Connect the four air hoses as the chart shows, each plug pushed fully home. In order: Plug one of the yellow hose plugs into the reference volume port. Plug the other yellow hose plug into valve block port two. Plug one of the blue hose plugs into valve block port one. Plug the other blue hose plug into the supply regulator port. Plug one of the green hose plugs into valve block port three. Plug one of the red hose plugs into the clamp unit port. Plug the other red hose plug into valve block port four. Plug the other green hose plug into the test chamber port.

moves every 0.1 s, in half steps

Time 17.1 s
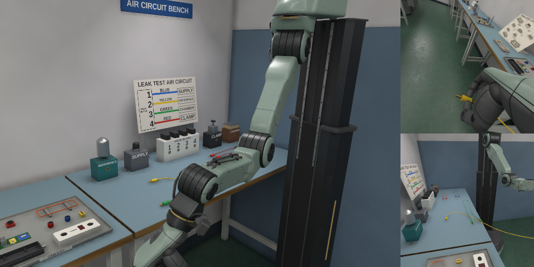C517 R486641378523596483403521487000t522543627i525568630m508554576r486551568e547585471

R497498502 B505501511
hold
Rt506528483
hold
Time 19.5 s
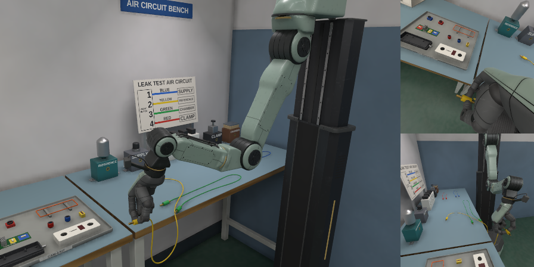C517 R459639451505588452452544576000t522543627i525568630m508554576r486551568e543600501

R456502621492542496500
R454500622493542497500
R456502621495540496500
R456502618493540497500
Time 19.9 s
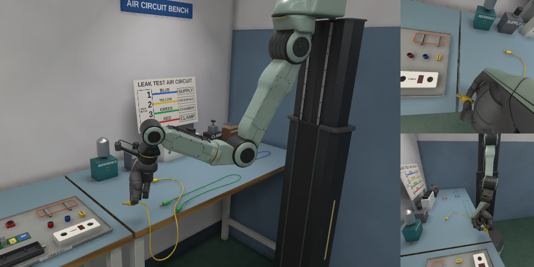C517 R448639478492585447479550584000t522543627i525568630m508554576r486551568e541601511

R456502618493540500500
R456502618494540499500
R456502618493542500500
R455504619493542500500
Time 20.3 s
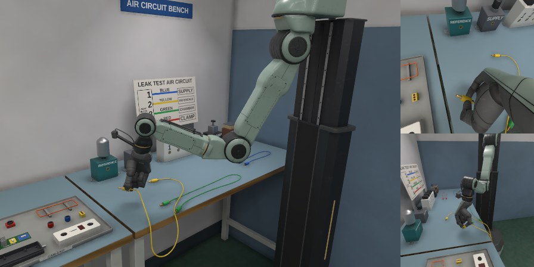C517 R438640505476581447506556583000t522543627i525568630m508554576r486551568e537600520

R454506618494542502500
R454506615494542502500
R456508614492542503500
R454508615493544504500
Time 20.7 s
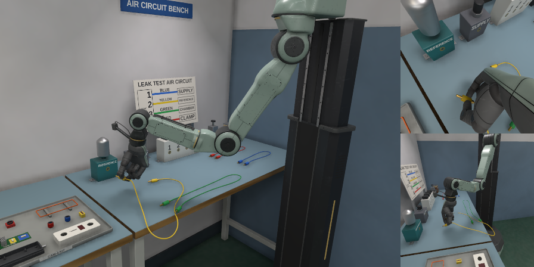C517 R427642531458577452531562573000t522543627i525568630m508554576r486551568e530597528

R456512607493544504500
R459516593496540505500
R466516571498528504500
R476512543499514503500
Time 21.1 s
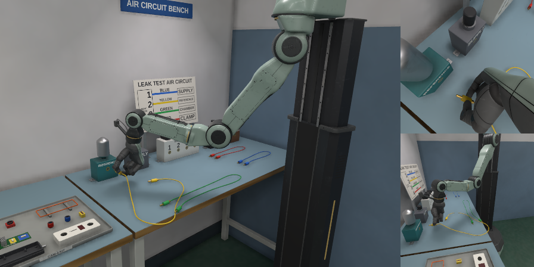C517 R418645550445574462546565560000t522543627i525568630m508554576r486551568e523592536

R487508521
R494504506
hold
hold
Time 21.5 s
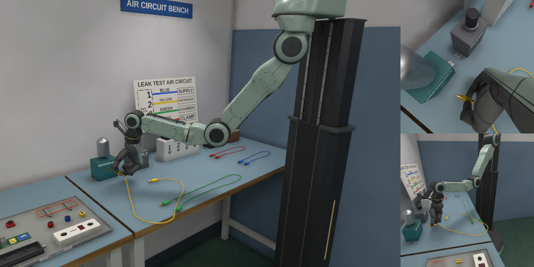C517 R417646552444574462546565560000t522543627i525568630m508554576r486551568e522591537

hold
hold
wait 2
R487502509494512492500
R473506518488526486500
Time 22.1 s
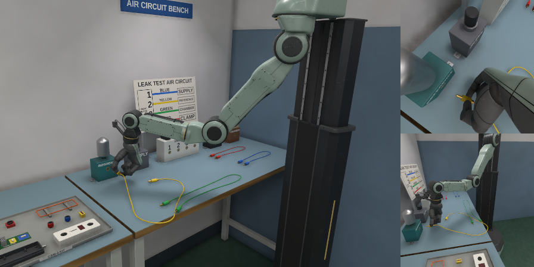C517 R415646553445575464552565555000t522543627i525568630m508554576r486551568e519589538

R466506521487530485500
R467508519488528486500
R476502518493518493500
R487498516
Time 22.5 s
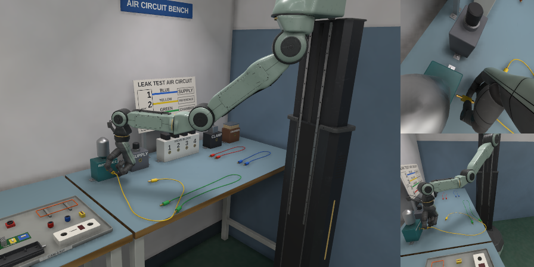C517 R409648557445577468566564540000t522543627i525568630m508554576r486551568e507577542

R492496513
R491498508
R491502508
R491500508
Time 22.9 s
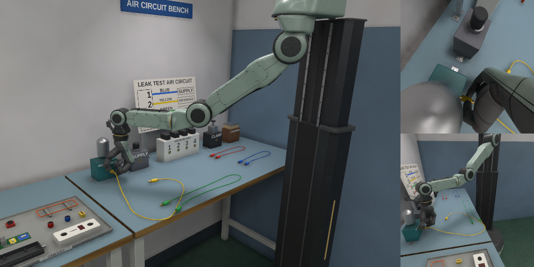C517 R407647559445577467565564541000t522543627i525569630m508554576r486551568e504574543

R496498505
R498498504
hold
hold
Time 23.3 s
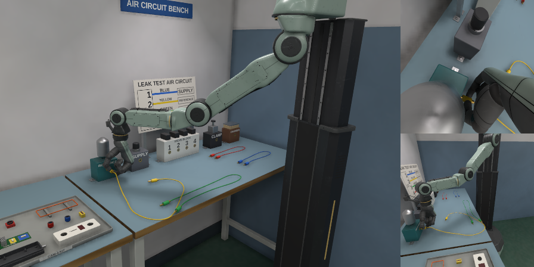C517 R407647559445577468565564541000t522543627i524569630m508554576r486551568e503573544

R493498507
R486496512
R481494515500500500500
R480492516t507527484i507473480
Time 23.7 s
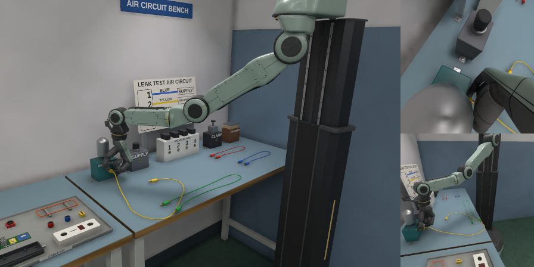C517 R405647560446577467566563540000t521543627i524569630m508554576r486551568e501570545

R478490517
R476488518t505527482i506473480
hold
R478490517
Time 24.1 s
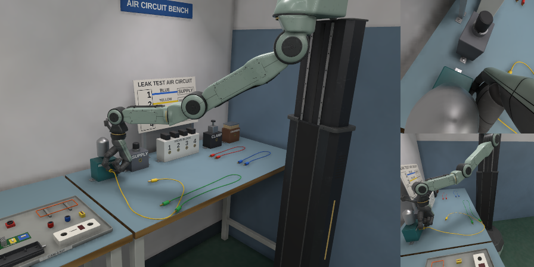C517 R404647561446578468567563540000t518545627i525569630m508554576r486551568e499566545

hold
hold
R482490509
R482490512
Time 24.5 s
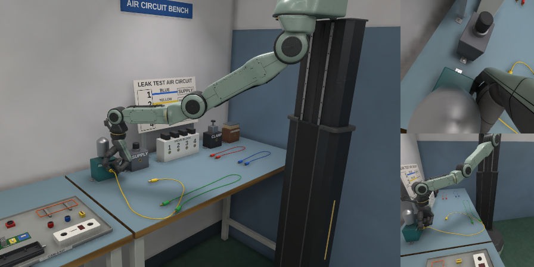C517 R404647562446578468567563540000t517545626i525570630m508554576r486551568e499566546

R478488514
R475488517
R475488517
R476490514
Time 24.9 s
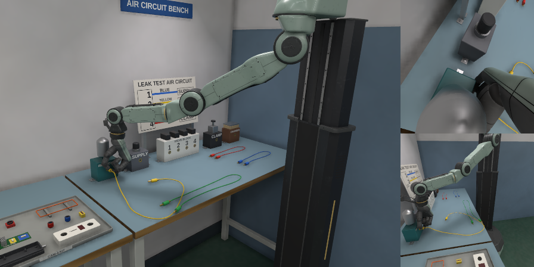C517 R403647562446578468567563540000t516545626i525570630m508554576r486551568e497563546

hold
hold
hold
R477488516
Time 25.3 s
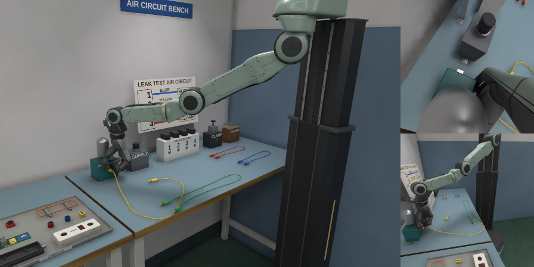C517 R403647563446578468567563540000t516546626i525570630m508554576r486551568e496562547

R473488518
R480490516
R486494512
R498498504
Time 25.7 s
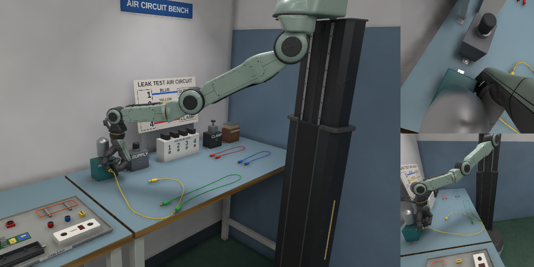C517 R403647563445577468566563540000t515546626i525570630m508554576r486551568e496562547

R507500496
R507502496
hold
R504500499
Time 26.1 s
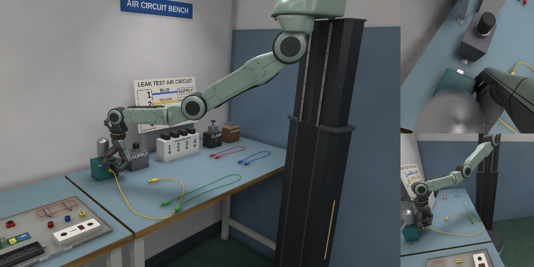C517 R403647563445577468566564540000t517544626i525569630m508554576r486551568e499567546

R503500498
Rt507520488i504479486
R505500497t502507497i501492496
R507500496t500499500i500499500
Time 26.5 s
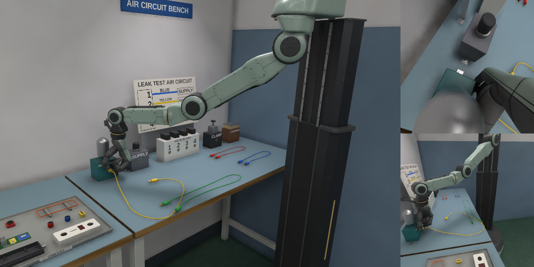C517 R404647563445577468566564540000t517543627i525569630m508554576r486551568e499567546

Ri500501500
R506500494
R506502494t500500499i500501499
R504500495t500498499i500502499
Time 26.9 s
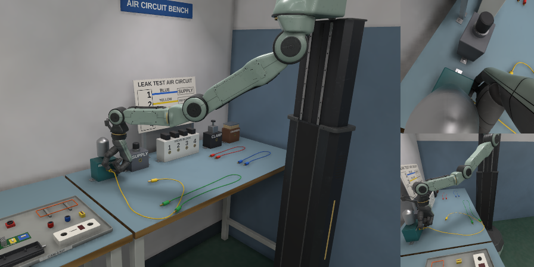C517 R405647562445577467566564541002t517541627i525571630m508554576r486551568e500569545

R509494499t501493501i499506500m500499504r500499503
R517486501t504492502i499509500m500499508r500498507
R531480499t504495502i499506501m500498509r500497508
R541478497t503498501i499502500m500500507r500499507
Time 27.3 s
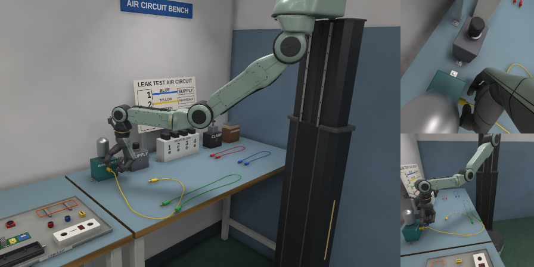C517 R410644561445577468566564541012t521534628i524579630m508552585r487549575e505575544

R558478497505486497500m500500505r500499505
R578480501511462491500t501500500i500499500r500500503
R587484504515446487500m500500502
R585490505522436486500r500500501
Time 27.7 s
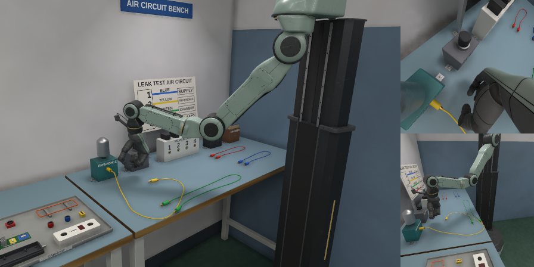C517 R427640562461584461554554564012t522534628i523579630m508552589r487548579e517587542

R582496503525430488500
R579502503526428492500
R577506504528428495500
R575510505530424502500
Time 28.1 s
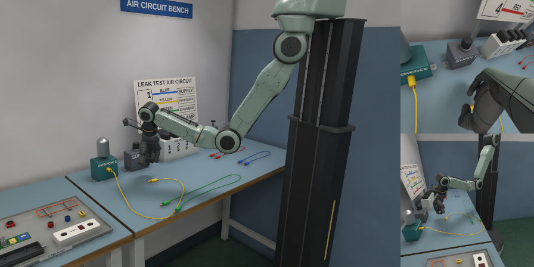C517 R445641563486593466512536593012t522534628i524578630m508552589r487548580e533598537

R573516504531422506500
R566520501527426508500
R556524501524434510500
R537526502516454509500
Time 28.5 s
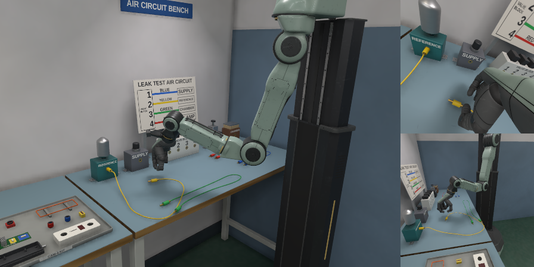C517 R459646564495598480461517590012t522534628i524578630m508552589r487548580e557608532

R520524501508476504500
R506516501502492503500
hold
R500502500500500500500
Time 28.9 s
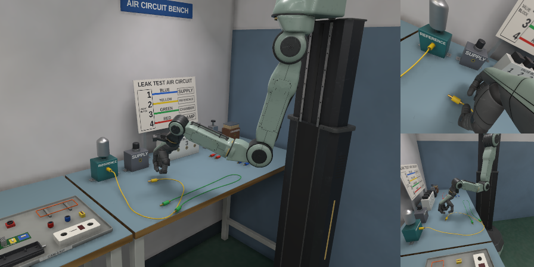C517 R461648564494598481454514588012t522534628i524578630m508552589r487548580e564609531

hold
hold
R488518493511500505500
R479536487518500509500
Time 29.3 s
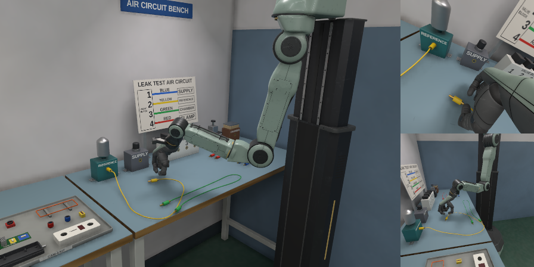C517 R459651564492599486454509588012t522534628i524578630m508552589r487548580e564609531

R484540487516500509500
R490534492512500507500
R496526498
R500518500502500503500
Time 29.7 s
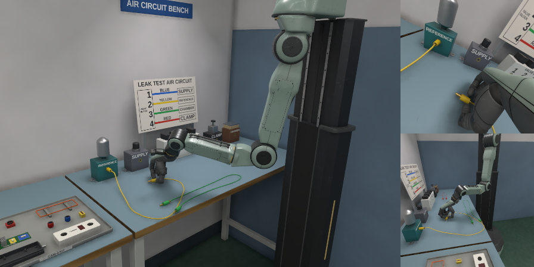C517 R457658562488599493454500589012t522534628i524578630m508552589r487548580e566609529

R500510500
R500502500500500500500
hold
hold
R500502500t500501500i500498500
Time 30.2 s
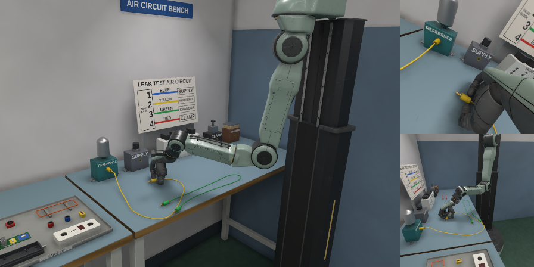C517 R457659563488599493454500589012t522534628i524578630m508552589r487548580e567609529

Rt500504500i500495500
hold
Rt500504500i500495500
Ri500495500
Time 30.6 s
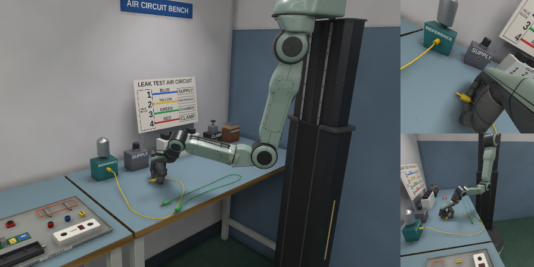C517 R457659563488599494454500589005t522538628i524573630m508552589r487548580e567609529

hold
Rt500502500i500495500
Ri500500501
Rt501508496i502490495m500500499r500500498
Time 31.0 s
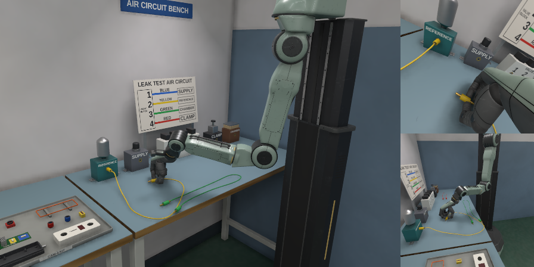C517 R457658563488599493454500589002t522540629i524571631m508552589r487548580e567609529

Rt503520489i504480487m500500496r500500496
Rt504527482i506473480
Rt504526484i505475482m500500496r500500496
Rt505527484i505473481m500500496r500500497
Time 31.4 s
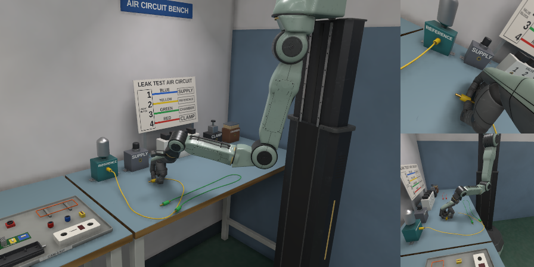C517 R457659562488599493454500589000t521543626i525568629m508552584r487548575e567609529

Rm500500496r500500497
Rm500500496r500501497
Rm500500496r500501497
R500492500
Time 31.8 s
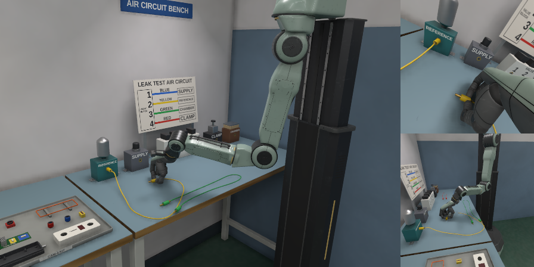C517 R457659562488599493454500589000t521543627i525568630m508552579r487549571e567609529

R501478502m500501497r500501497
R508454512500506500500
R521438527498516501500
R544436555498536504500i506473480m500501499r500502499
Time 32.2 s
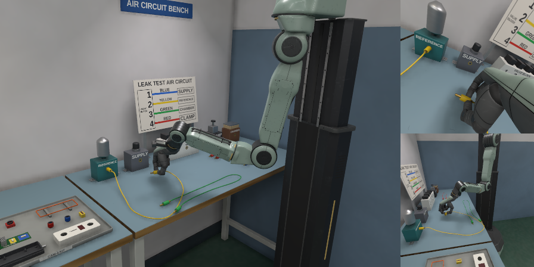C517 R460648567486599494462500592000t521543627i525568630m508553576r487550568e567609529

R563446580499554506500
R573464595499562506500
R577478600499562506500
R576490603499562506500
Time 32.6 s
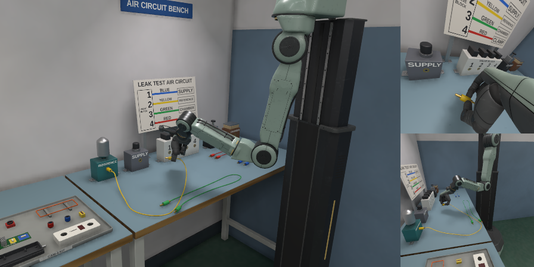C517 R476640588479598500507501600000t521543627i525568630m508554576r487552568e569610531

R575498604501562504500
R571504606501564504500
R564510606503564505500
R545518600505558504500
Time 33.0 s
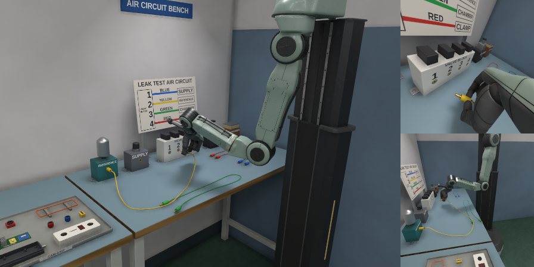C517 R491642611477597511551503586000t521543627i525568630m508554576r487552568e565609535

R527524588504550502500
R510522561503532501500
R497518536503514501500
R496510515
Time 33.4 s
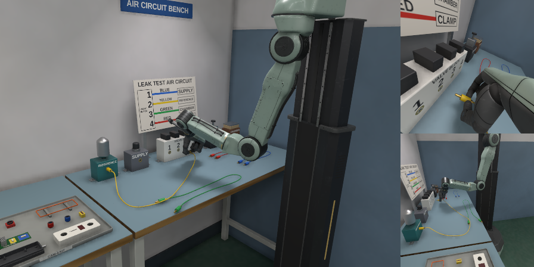C517 R492646623478596516567502574000t521543627i525568630m508554576r487552568e558607542

hold
hold
hold
hold
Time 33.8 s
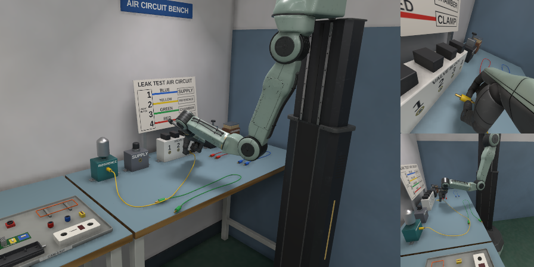C517 R492646623478596517567502574000t521543627i525568630m508554576r487552568e558607542

hold
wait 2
R488504508496510493500t507527484
R474508515489522488500
R467508519488524486500
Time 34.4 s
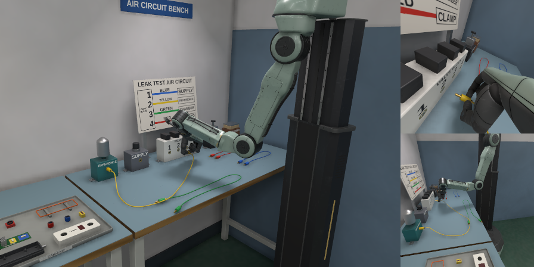C517 R490647625484598515573502568000t522543627i525568630m508554576r487552568e551604546

R470506520489522488500
R478502517493514493500
R486498514498506497500
R491498511
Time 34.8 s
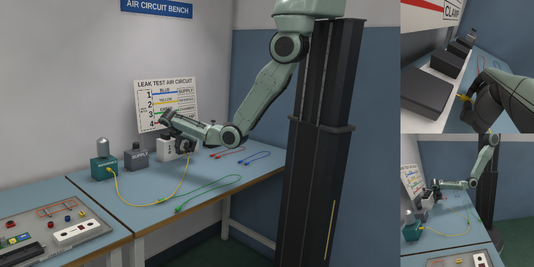C517 R485648629492599511580500560000t522543627i525568630m508554576r487552568e540598554

R491498508
R491500508
R491498508
R494498506
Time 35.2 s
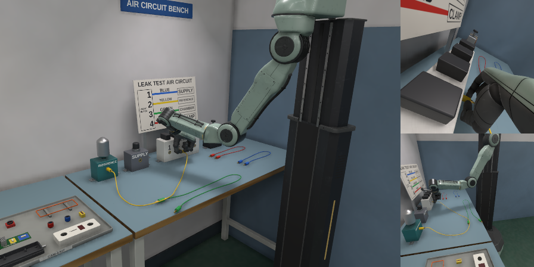C517 R483648630492599511580500560000t521543627i525568630m508554576r487552568e538597555

hold
hold
R492500506
R485498510
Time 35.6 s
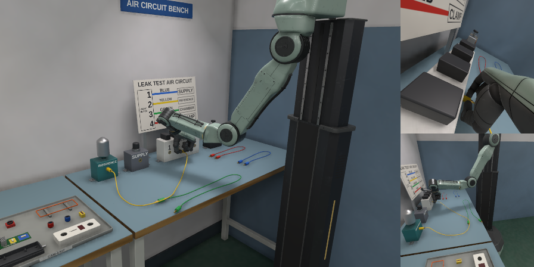C517 R483648630492599511580500560000t521543627i525568630m508554576r487552568e537596555

R480496513
R479498512
R475496512
R471496514t506527483
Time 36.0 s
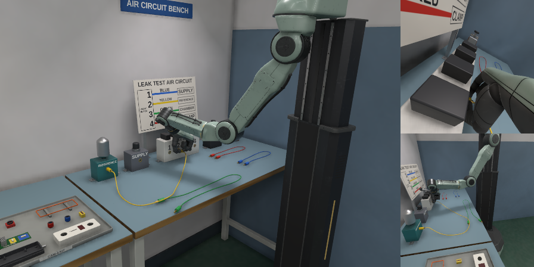C517 R481648632492599511581500559000t520543627i524569630m508554576r487552568e535594557

R472496516
hold
R476498511
hold
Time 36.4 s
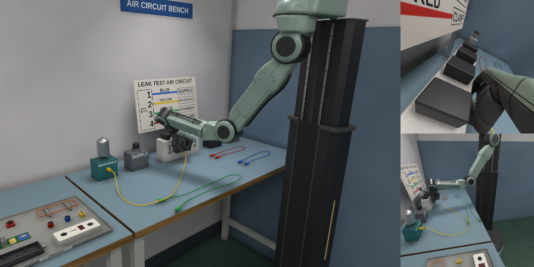C517 R481648632492599512581500558000t517544626i524569630m508554576r487552568e534594558

hold
R476496511
R475496509
R473496511
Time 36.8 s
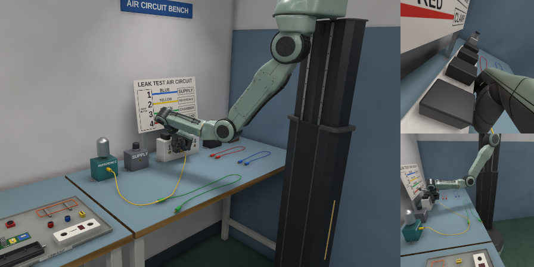C517 R480648633492599511581500559000t517545626i524569630m508554576r487552568e533593558

R472498512
hold
hold
hold
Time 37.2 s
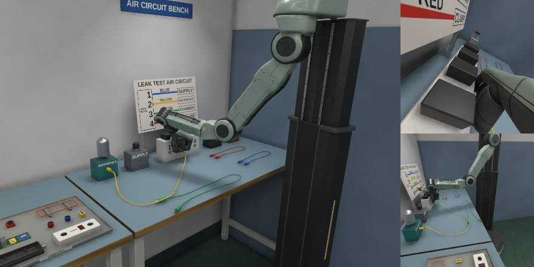C517 R480648633492599512581500558000t516545626i524570630m508554576r487552568e533593558

R468498514
R467498515
R476498514
R483500511
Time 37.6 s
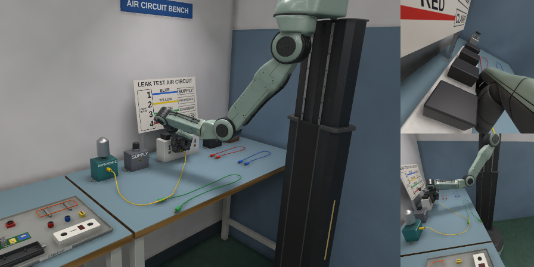C517 R479648634492599512581500559000t516545626i524570630m508554576r487552568e533593559

R495500503
R505502497
R505502497
hold
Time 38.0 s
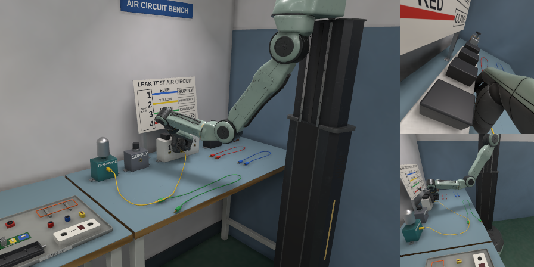C517 R480648633491599512580500560000t518544627i525569630m508554576r487552568e535594557

hold
R505502497t504514493i503484491
Rt499500500i500499500
R506502494i499500500
R506502494t500500499i499501500
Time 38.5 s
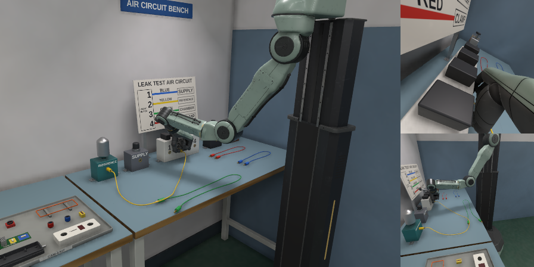C517 R480648633491599511580500560001t517542627i524570631m508554576r487552568e535594557

R506502494t500500499
R506502494t500500499i500501499
R506492494t501496500i500505499m500500501r500500501
R509482492500498500500t503491502i499509499m500499506r500498505
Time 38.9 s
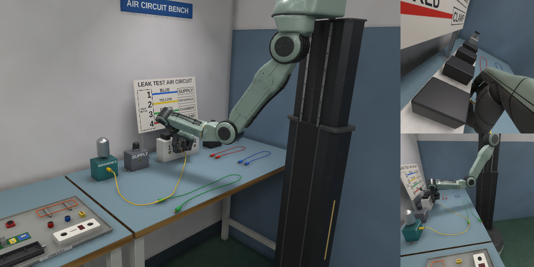C517 R481647632492599511580500560004t518540626i524572630m508554576r487552568e536595557

R521474481499490503500t504492502i499507500m500498509r500497508
R533470471499480506500t503497501i499503500m500498509r500497508
R542476462496470508500m500500507r500499506
R547486459494462509500t501501500r500500504
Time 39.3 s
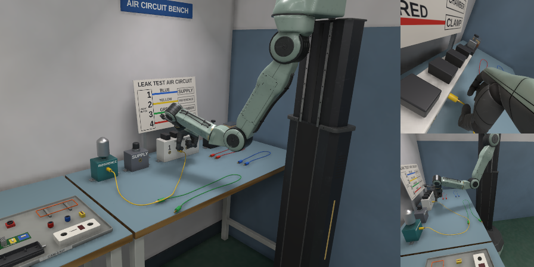C517 R487641626487599508571504570012t521534628i523579630m508552587r487548577e547602550

R550492459496460508500m500501503r500500502
R556496455494454509500
R562498449489446509500
R564500448489444509500
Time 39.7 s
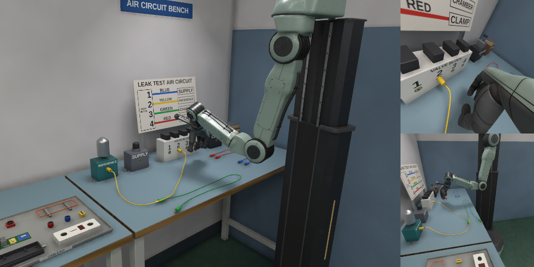C517 R499640615479598496541512591012t522534628i523579630m508553589r487549579e567609538

R556504455488446508500
R542504465490456507500
R524502479493470504500
R511502491496484501500
